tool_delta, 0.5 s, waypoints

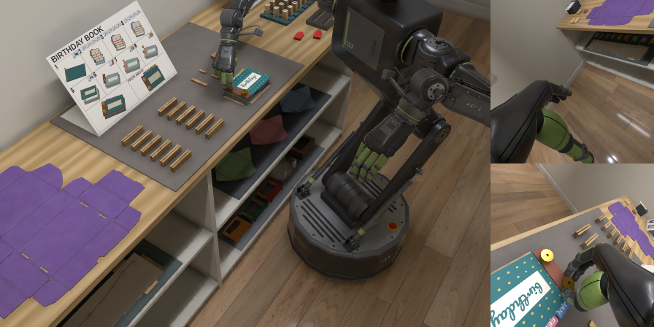R -74 1129 1462, -1 100 0, -23 0 -97, 17, tips 14 30 124, 24 62 125, 6 62 125, -10 43 56, -22 41 51. L 292 891 840, 0 100 0, 84 0 54, 96, tips 15 12 123, 21 -106 124, 4 -106 125, -13 -107 122, -28 -104 102. Base. Camera 1990, -1 73 69, 100 2 0

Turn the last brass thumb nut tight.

R500499501500500500517t500492500i500509500m500510500r500499504l500499503 L500500500 B500500500
